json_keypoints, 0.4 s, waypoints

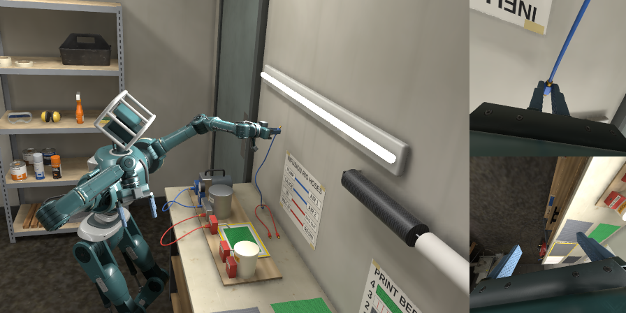R 306 -344 326, 39 -27 -88, 56 83 -1, 110. L 669 350 510, 63 77 -14, -77 63 0, 16. Base. Camera 937 -1491 1137, -23 89 -39, 96 27 7
{"right": {"points": [259.2, -311.5, 432.0, 269.7, -397.7, 326.7, 342.5, -290.0, 326.0]}, "left": {"points": [593.4, 257.7, 526.9, 654.8, 361.0, 510.0, 682.3, 338.5, 510.0]}, "base": [0.0, 0.0, 0.000]}

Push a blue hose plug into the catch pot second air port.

{"right": {"points": [259.2, -311.9, 432.0, 269.7, -398.0, 326.7, 342.4, -290.3, 326.0]}, "left": {"points": [593.3, 256.9, 550.9, 660.7, 355.2, 534.2, 676.2, 342.6, 534.2]}, "base": [0.0, -0.2, 0.000]}
